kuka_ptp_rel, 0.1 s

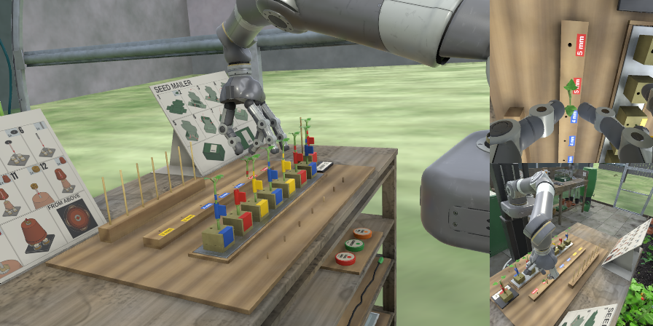R joints -3 69 -56 53 21 105 96, 723 -213 111, -9 12 -99, -98 -18 6, 16, tips 0 -21 176, 30 95 177, 0 18 178, -30 95 176. Torso joints 813. Camera -17 679 381, 62 -74 -26, -78 -62 -8

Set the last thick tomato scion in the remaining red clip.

PTP_REL {A1 0.17, A2 0.33, A3 0.28, A4 0.10, A5 0.47, A6 -0.43, A7 0.00}
GRIP(15.9)
